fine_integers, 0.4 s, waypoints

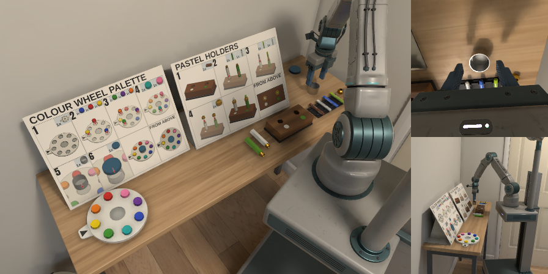R 344 -426 63, 0 1 -100, -30 -95 -1, 62. Base. Camera -2 668 893, 43 -52 -74, -77 -64 0
34386,-42639,6252,-30983,4774,9,6215,0,0,0

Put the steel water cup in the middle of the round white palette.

34153,-42607,2137,-30962,4773,-49,6215,8,1,0
